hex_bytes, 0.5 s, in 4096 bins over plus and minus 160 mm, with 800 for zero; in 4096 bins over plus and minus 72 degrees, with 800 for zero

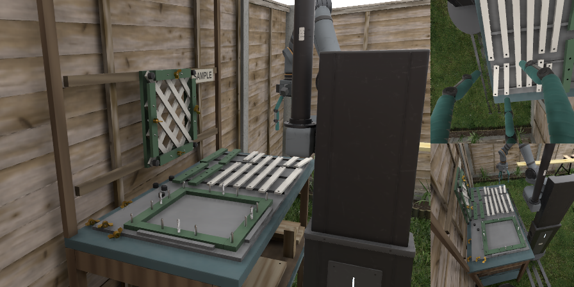R 313 281 1510, 0 100 0, -98 0 -21, 103. Base. Camera 476, 0 22 98, 100 1 0

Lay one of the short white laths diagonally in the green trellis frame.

7736B69BD7FE7F85AF4D9800800800
